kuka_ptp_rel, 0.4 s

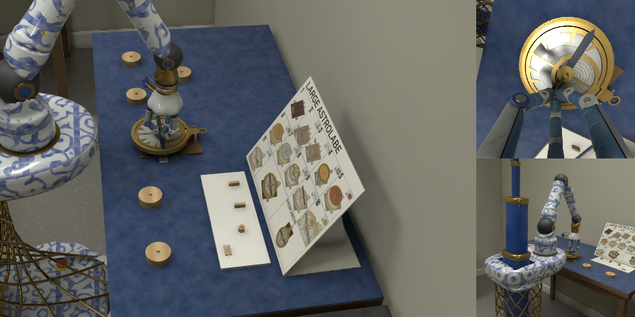R joints -22 28 -15 126 17 31 -7, 403 59 69, -6 2 -100, 100 1 -6, 1, tips 0 -10 146, 7 4 146, -7 4 146. Torso joints 532. Base. Camera 265 -1357 1266, 18 72 -67, 98 -19 6

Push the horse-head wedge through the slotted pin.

PTP_REL {A1 -0.61, A2 0.08, A3 0.08, A4 -0.11, A5 0.05, A6 0.01, A7 0.65}
GRIP(0.6)
